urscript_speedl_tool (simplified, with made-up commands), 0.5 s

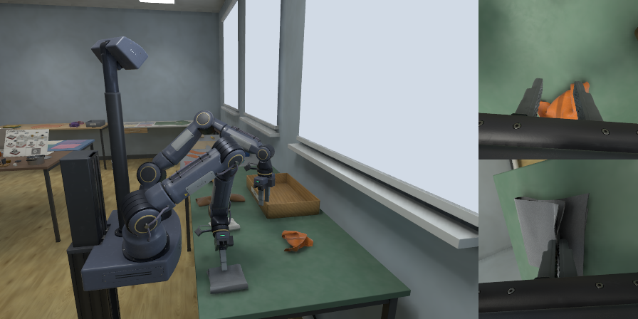R -57 661 947, 13 73 -67, -14 68 72, 3. L 112 506 1217, -1 100 0, 57 1 82, 41. Base. Camera 688, 0 25 97, 100 0 0

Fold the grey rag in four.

right: speedl(in_tool([0.000, -0.005, -0.004, 0.00, 0.00, 0.00]), a=5)
right: rq_move(205)
left: speedl(in_tool([0.000, 0.000, 0.000, 0.00, 0.00, 0.00]), a=5)
left: rq_move(160)
set_base([0.000, 0.000, 0.000])
